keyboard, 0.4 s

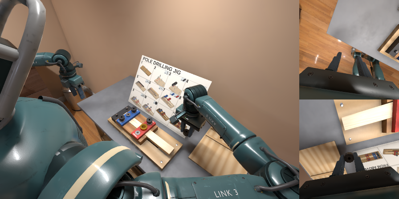R 149 519 375, 1 100 1, -71 0 70, 27. L -390 475 587, -1 100 0, 88 0 -47, 47. Base. Camera 618, -2 66 75, 100 2 0

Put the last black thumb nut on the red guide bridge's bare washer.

R> a64 r9 w5 q16 x27
